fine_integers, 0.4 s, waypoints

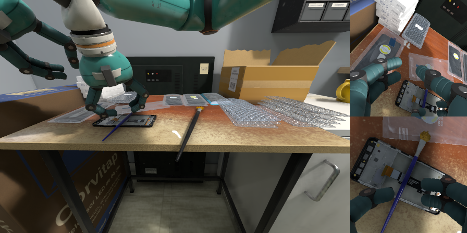R 457 -171 34, 29 -27 -92, -31 -93 18, 32, tips 0 -27 130, 12 23 130, -12 23 131. L 548 -86 144, 57 -58 -59, -42 -82 40, 20, tips 0 19 145, 12 -18 146, -12 -18 147. Camera 156 -64 141, 67 -64 -38, -69 -72 0
45727,-17070,3363,28389,-4055,4823,3239,0,-2653,13034,1152,2278,13028,-1151,2315,13059,54794,-8580,14448,23704,-3319,9641,1957,0,1877,14536,1152,-1760,14628,-1151,-1819,14669

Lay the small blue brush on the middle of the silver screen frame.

43352,-21583,8631,28376,-4063,4816,3049,0,-2468,12973,1152,2249,12973,-1152,2265,13108,54790,-8582,14443,23724,-3328,9613,1983,0,1865,14538,1151,-1794,14639,-1152,-1818,14657
